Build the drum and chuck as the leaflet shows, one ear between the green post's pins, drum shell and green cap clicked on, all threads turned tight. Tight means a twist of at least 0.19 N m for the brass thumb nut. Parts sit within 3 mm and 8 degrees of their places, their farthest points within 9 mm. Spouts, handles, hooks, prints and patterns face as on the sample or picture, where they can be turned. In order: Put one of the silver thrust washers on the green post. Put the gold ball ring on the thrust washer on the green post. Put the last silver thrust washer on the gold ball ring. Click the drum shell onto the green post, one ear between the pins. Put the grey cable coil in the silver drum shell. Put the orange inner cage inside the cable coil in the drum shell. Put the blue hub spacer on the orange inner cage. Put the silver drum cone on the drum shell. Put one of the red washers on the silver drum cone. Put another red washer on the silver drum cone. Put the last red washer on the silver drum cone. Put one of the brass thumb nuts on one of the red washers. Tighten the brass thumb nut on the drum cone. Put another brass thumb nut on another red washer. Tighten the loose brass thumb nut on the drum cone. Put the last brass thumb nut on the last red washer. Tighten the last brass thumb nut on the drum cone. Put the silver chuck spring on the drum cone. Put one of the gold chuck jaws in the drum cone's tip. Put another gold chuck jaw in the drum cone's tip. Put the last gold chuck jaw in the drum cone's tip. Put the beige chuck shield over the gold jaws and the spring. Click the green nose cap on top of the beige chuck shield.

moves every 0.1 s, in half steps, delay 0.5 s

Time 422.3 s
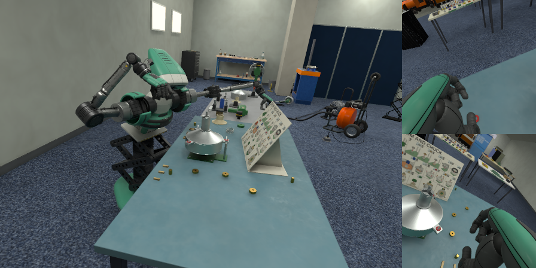C521 R462567520518598504591485462015t517526606i517568607m507543574r490540566l479539559e378588515 L636614676495595469401499513016t517475606i517431608m506456574r490460566l478461560e535589709

L498532499
L498514499
hold
hold
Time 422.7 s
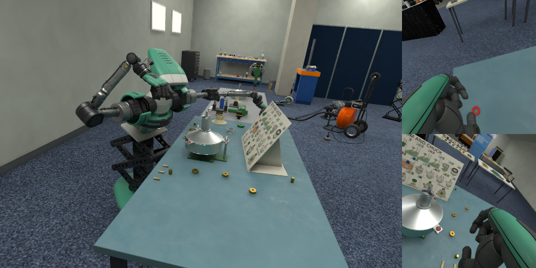C521 R461567520518598504591485462015t517526606i517568607m507543574r490540566l479539559e378588515 L638633678501595469400499495016t517475606i517431608m506456574r490460566l478461560e531595715

hold
hold
L500496500
hold
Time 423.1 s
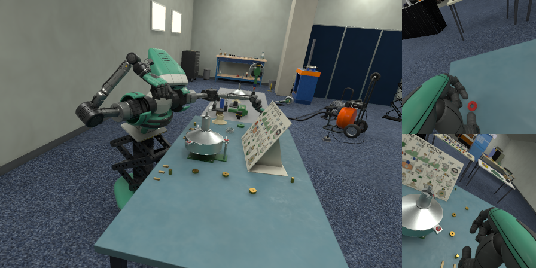C521 R462567520518598504591485462015t517526606i517568607m507543574r490540566l479539559e378588515 L638639678501595469400499494016t517475606i517431608m506456574r490460566l478461560e531597716

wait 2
L508506498
L516514498
L517528497
L513536499501500498500e508502488
L507532500
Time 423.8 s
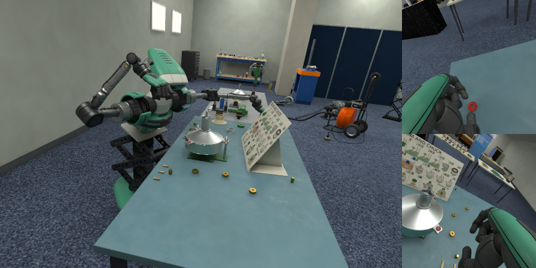C521 R462567520518598504591485462015t517526606i517568607m507543574r490540566l479539559e378588515 L638639678501595469400500494016t517475606i517431608m506456574r490460566l478461560e531597716

L502518501
L498510499
hold
hold
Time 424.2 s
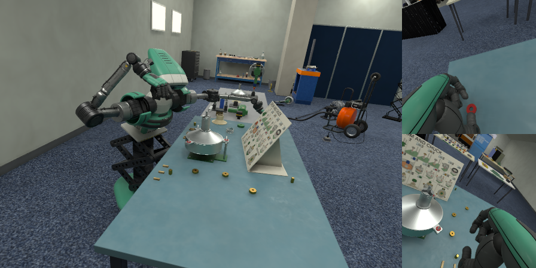C521 R462567520518598504591485462015t517526606i517568607m507543574r490540566l479539559e378588515 L641643677501595469400499495016t517475606i517431608m506456574r490460566l478461560e533598713

Lt500501501
Lt500498501i500502501
Lt500496501i500504501
Li500505500
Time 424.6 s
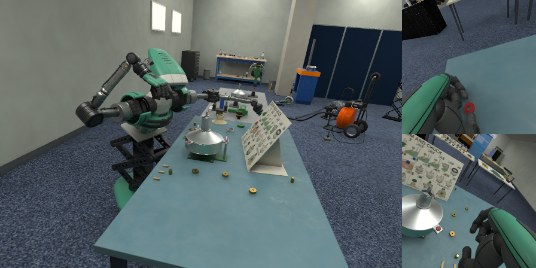C521 R461567520518598503591485462015t517526606i517568607m507543574r490540566l479539559e378588515 L641646677502595470400501494015t517474606i517431607m506456574r490460566l478461560e533598712

Lt500496500i500505500
Li501505500
Li501505500
Lt500498500i501505500
Lt500500499i500501499l501500499
Lt500498499i500503498m500500497r500500497l501500497
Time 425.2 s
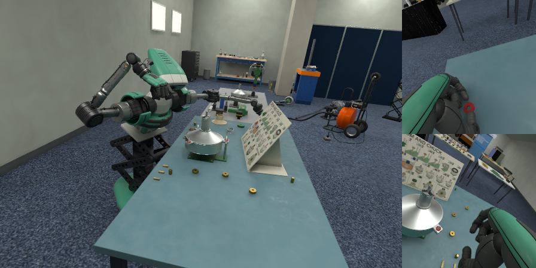C521 R461567520518598504591485462015t517526606i517568607m507543574r490540566l479539559e378588515 L641646677502595470400500494012t517472606i517434608m506456574r490460566l478461560e533598712

hold
Lt500496499i500505499m500500497r500500497
Lm500500497r500500497l500500498
hold
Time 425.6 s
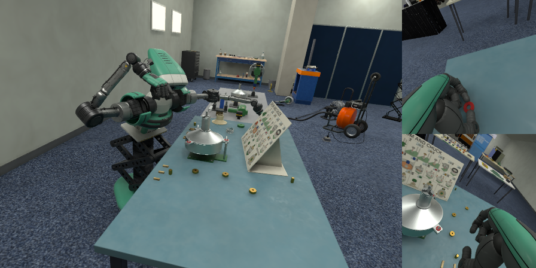C521 R461567520518598504591485462015t517526606i517568607m507543574r490540566l479539559e378589515 L641646677502595470400501494008t518470606i518439608m506456574r490460566l478461560e533598712

Li501505498m500500497r500500497l500500498
Lm500500497l500499498
L499504502
L499500502m500500497r499499498l500499498
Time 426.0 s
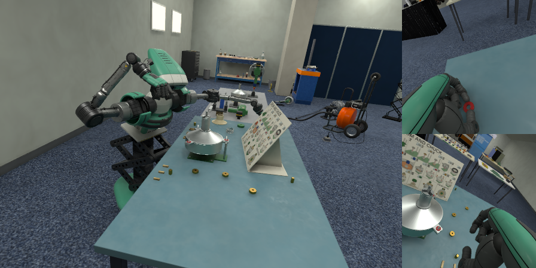C521 R461567520518598504591485462015t517526606i517568607m507543574r490540566l479539559e378588515 L641646677502595470400501494007t518470606i518438608m506456571r491460563l479461557e533598712

L500494500
L500484500
L495472497t500498498i501504498r500498499
L478452483498506499500m500500502r500498501l500500501
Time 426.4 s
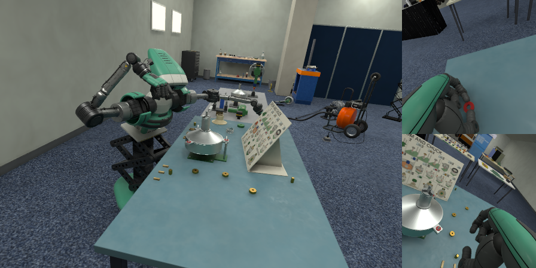C521 R461567520518598504591485462015t517526606i517568607m507543574r490540566l479539559e378588515 L641646677502595470400501494007t518469607i518438608m506456567r491460560l479460554e533598712

L461432469498512499500r500499501
L444424458500520500500m500500502r500500502
L437424450499526502500t500499499m500500502l501501501
L433428445499530502500
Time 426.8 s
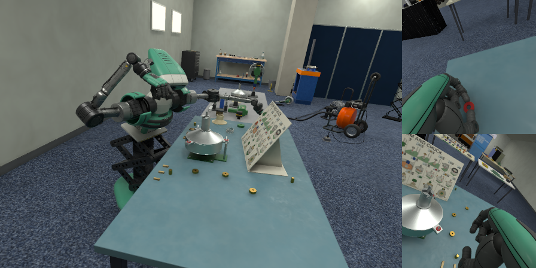C521 R462567520518598504591485462015t517526606i517568607m507543574r490540566l479539559e378589515 L641644677502595470400500494007t518469607i518438608m507456565r490460558l478459553e533598712

L431430444502530501500t500498498i500504498
L429432445502530501500m500500499r500500499
L429432445499530502500t500497498i501505498m500500498l500499499
L430434443499530502500i501505498r500499498
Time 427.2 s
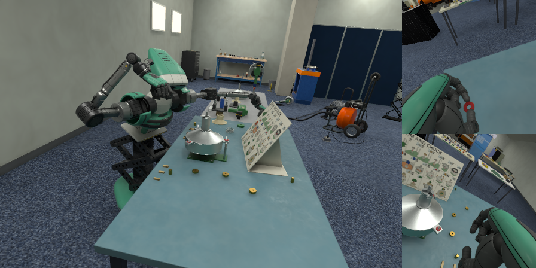C521 R461567520518598503591485462015t517526606i517568607m507543574r490540566l479539559e378588515 L634632671500595469400501503007t518469607i518438608m506456567r490458559l478459554e530596717

L431436444499530502500m500499498l500499498
L439444452499522502500e504486498
L450452459499514502500r500500499e504486498
L464466471e503490495
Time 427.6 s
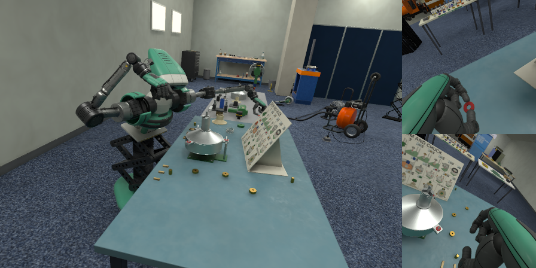C521 R462567520518598504591485462015t517526606i517568607m507543574r490540566l479539559e378588515 L617615658493595471404501526007t518469607i518438608m506456567r490459560l479460554e526594721

L476482482t499498498i500504498e503496495
L491492492t499499499m500501501r500500501l500500501e501498498
Lm500501502r500500502l500501502e501498498
L500498500r500501502
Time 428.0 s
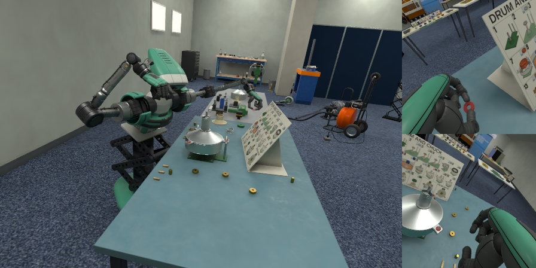C521 R462567520518598504591485462015t517526606i517568607m507543574r490540566l479539559e378588515 L604604649488595472409501542008t518469607i518438608m506455565r490458558l478459553e526592721

Lm500500502
hold
hold
hold
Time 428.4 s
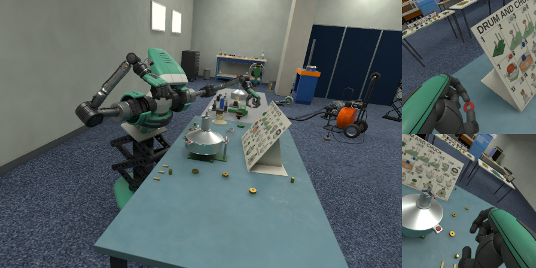C521 R462567520518598504591485462015t517526606i517568607m507543574r490540566l479539559e378588515 L599599644487595472410500544007t518470607i518438608m506456566r490458558l478459553e527591720

hold
L498500499
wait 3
B500499501
B500494505
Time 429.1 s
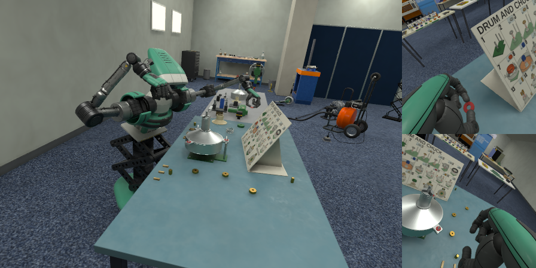C521 R461567520518598504591485462015t517526606i517568607m507543574r490540566l479539559e378588515 L599599644486595472410500544007t518470607i518438608m506456568r490459560l478460554e527591720

L499500502 B500487510
B500480515
B500473520
B500467525
B500461529
B501456533
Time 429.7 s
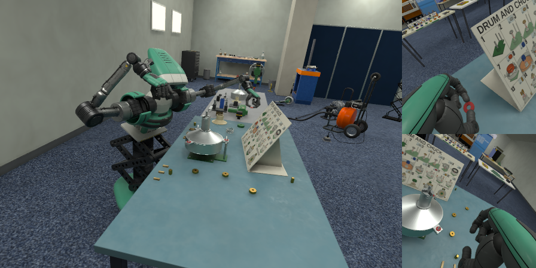C521 R462567520518598503591485462015t517526606i517568607m507543574r490540566l479539559e378588514 L599599644486595472410500544007t518470607i518438608m506456568r490459560l478460554e526591720

L499498497 B501451538
B501446541
B501441544
B502438547
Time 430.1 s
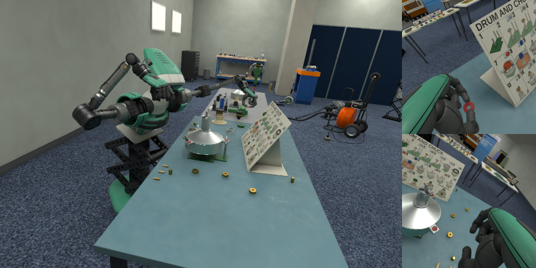C521 R463567513517598504594485468015t517526606i517568607m507543574r490540566l479539559e380588503 L592599646488595471408500539007t518470607i518438608m506456568r490459560l478460554e515591717

B502435550
B502433551
B503431552
B503431553
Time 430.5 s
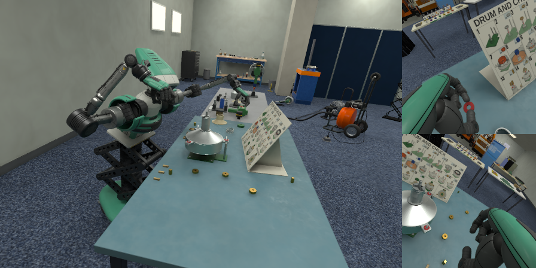C521 R466567502517598506596485479015t517526606i517568607m507543574r490540566l479539559e384588482 L579599647491595470404500528007t518470607i518438608m506456568r490459560l478460554e495591710

B502430553
B502431553
B502432552
B502433551
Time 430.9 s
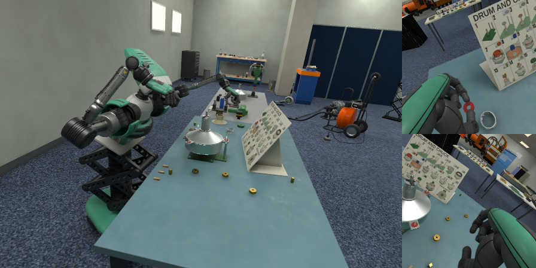C521 R472567486516598509599485493015t517526606i517568607m507543574r490540566l479539559e394588455 L563599647496595469401500514007t518470607i518438608m506456568r490459560l478460554e470591696

B502435549
Lt500498498i501503499r500500501l501500501 B502439546
B502443543
B501447540
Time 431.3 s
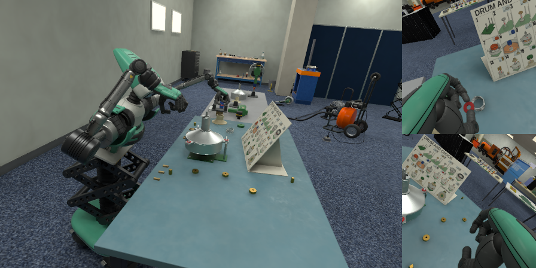C521 R480567470514598511598485509015t517526606i517568607m507543574r490540566l479539559e409588427 L545599644501595469400500498007t518470607i518438608m506456568r490459560l478460554e446591678

B501451537
B501457533
B500462529
B500469524
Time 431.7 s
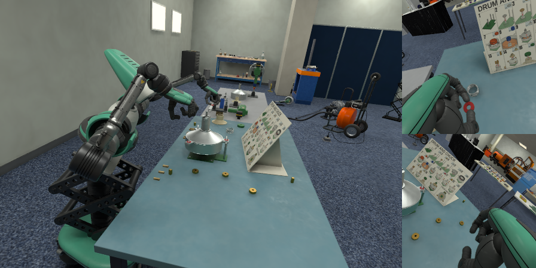C521 R490567459513598513596485522015t517526606i517568607m507543574r490540566l479539559e427588404 L531599639505595469401500485007t518470607i518438608m506456568r490459560l478460554e426591658

B500475519
B500481514
B500488509
B500495504
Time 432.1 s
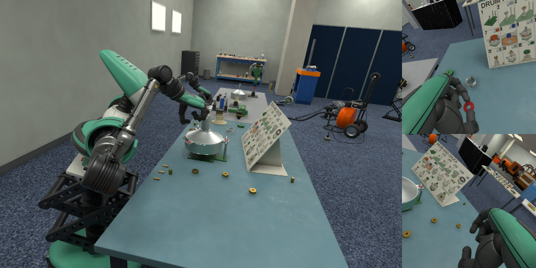C521 R500567448511598515593485534015t517526606i517568607m507543574r490540566l479539559e442588389 L518599632509595470404500472007t518469606i518438609m506456568r490459561l479460555e413591640

hold
hold
hold
hold
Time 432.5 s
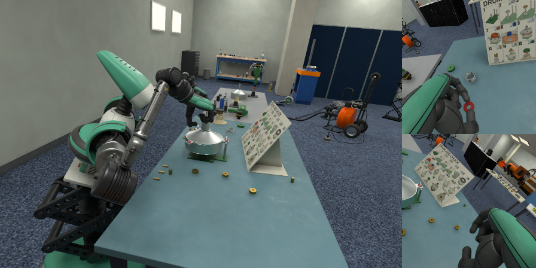C521 R506567444510598515591485539015t517526606i517568607m507543574r490540566l479539559e451588381 L512599629511595471406500466007t518469606i518438609m506456568r490459561l479460555e407591630

L499500483
L496502466
L492502440
L492502415500502500500
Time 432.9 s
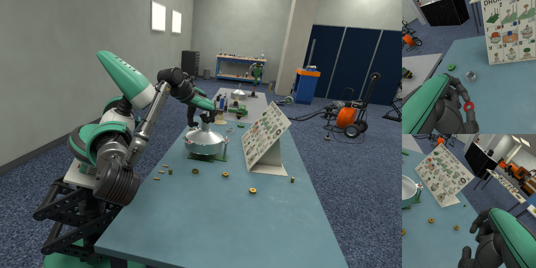C521 R506567444510598515590485540015t517526606i517568607m507543574r490540566l479539559e452588380 L511599629511595471406500466007t518469606i518438609m506456568r490459561l479460555e406591629

L491504398
L490504392
L490506392500502500500i500504498r500500499
L491506391m500500499l500500499
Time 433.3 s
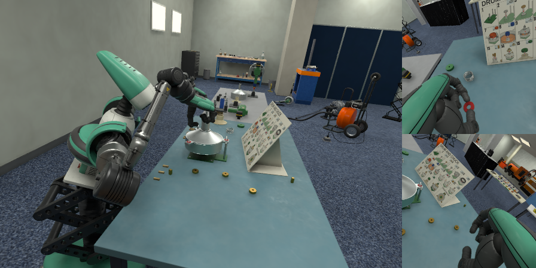C521 R506567444510598515590485540015t517526606i517568607m507543574r490540566l479539559e452588380 L511599627511595471406500466007t518469606i518438609m506456568r490459561l479460555e406591629

L490506392t500498499i500505498r500499498
L491510398499502502500t500497498m500500498l500499498e528486497
L493514411m500500498r499499498e528486497
L494516431e523488498
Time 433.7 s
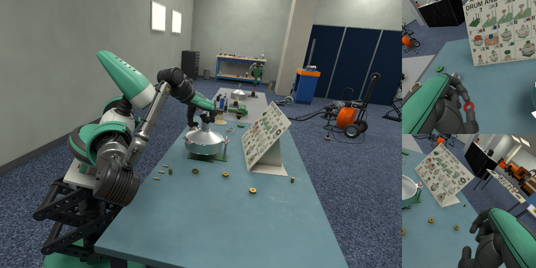C521 R506567444510598515590485540015t517526606i517568607m507543574r490540566l479539559e452588380 L509600608511595471406501466007t518469606i518438609m506456568r490459561l479460555e405591629

L495522458
L498520482498502499500t500499499i501504498
L499514494m500500501r500501501l501501501
Lm500500502r500501502
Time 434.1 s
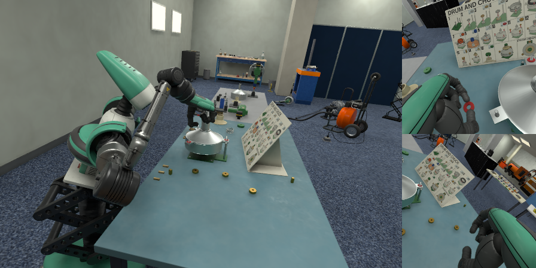C521 R506567444510598515590485540015t517526606i517568607m507543574r490540566l479539559e452588380 L507602582510595471405500468007t518469607i518438609m507456567r490458559l479460554e410590629

hold
hold
L505506503497500498500
L510514507493500496500
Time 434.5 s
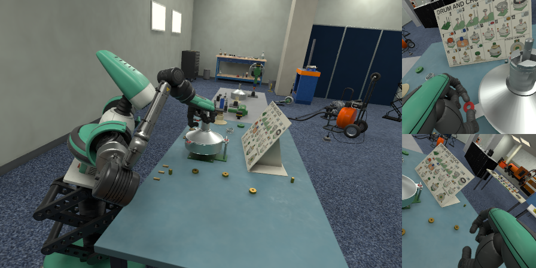C521 R506568444510598515590485540015t517526606i517568607m507543574r490540566l479539559e452588380 L506606571510595471405500468007t518469607i518438609m507456565r490458558l478459553e413589628

L507518507
L503518502
hold
L498502499
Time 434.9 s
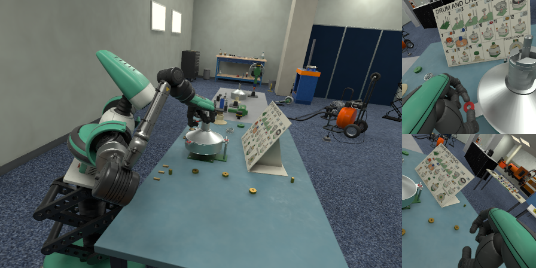C521 R506567444510598515590485540015t517526606i517568607m507543574r490540566l479539559e452588380 L506607571510595470405500469007t518469607i518438609m507456567r490459560l479460554e412589629

hold
L500500500
hold
L500502500498500499500
